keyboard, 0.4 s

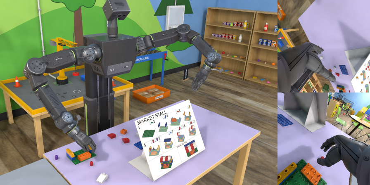R -225 781 1148, 20 94 27, 82 -1 -57, 30, tips 12 18 104, 20 61 105, 5 60 105, -8 34 55, -18 33 50. L 377 564 1523, -57 60 -56, -1 -69 -73, 81, tips 13 10 103, 18 -89 104, 3 -90 105, -11 -90 102, -24 -88 86. Base. Camera 865, 1 37 93, 100 -3 0

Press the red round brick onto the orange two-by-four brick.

R> d5 f16 s20 i5 e13 l4
